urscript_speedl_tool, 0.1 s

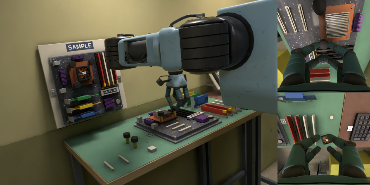R 405 225 1027, 0 100 0, 82 0 57, 16, tips 19 -16 131, 19 16 131, -19 16 131, -19 -17 131. L 133 275 901, 0 100 0, -48 0 88, 17, tips 19 17 130, 19 -17 130, -19 -5 127, -19 5 127. Base. Camera 350, -2 22 98, 99 11 0

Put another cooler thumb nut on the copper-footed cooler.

speedl(in_tool([0.000, 0.000, 0.000, 0.00, 0.00, 0.00]), a=5) # right
rq_move(218) # right
set_thumb([0.000, 0.000, 0.000]) # right
set_index([0.000, 0.000, 0.000]) # right
set_middle([0.000, 0.000, 0.000]) # right
set_ring([0.000, 0.000, 0.000]) # right
speedl(in_tool([0.006, -0.043, 0.000, 0.02, -0.01, 2.17]), a=5) # left
rq_move(249) # left
set_thumb([0.000, 0.000, 0.000]) # left
set_index([0.000, 0.000, 0.000]) # left
set_middle([0.000, 0.000, 0.000]) # left
set_ring([0.000, 0.000, 0.000]) # left
set_base([0.000, 0.000, 0.00])
